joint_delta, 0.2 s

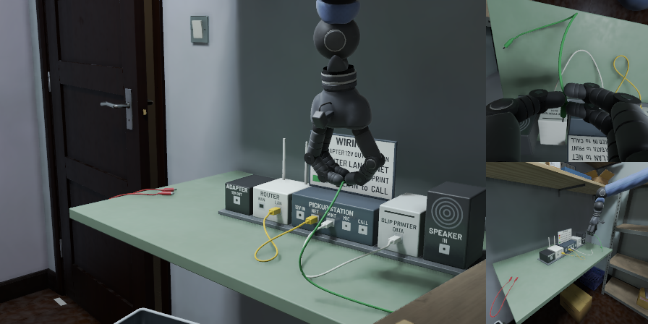R joints 98 62 -117 104 -62 -6 27, 737 -469 185, 16 3 -99, -23 97 0, 0, tips 0 -14 159, 15 5 159, -15 9 160. Torso joints 912. Base. Camera -68 -1240 474, 58 78 -22, 80 -60 0

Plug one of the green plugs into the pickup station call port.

R457466493479543474510500t500505497i500497498m500495498 T503 B500500500
